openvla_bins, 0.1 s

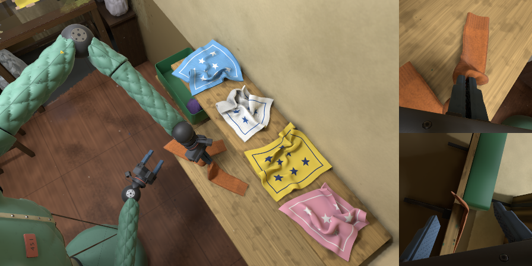R -211 119 1394, 49 -79 37, -45 -60 -67, 80. L 40 122 1268, 51 60 61, -49 79 -37, 3. Base. Camera 2079, -2 -43 -90

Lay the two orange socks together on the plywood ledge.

128 128 128 128 128 128 185 117 118 133 128 128 128 0 128 128 128
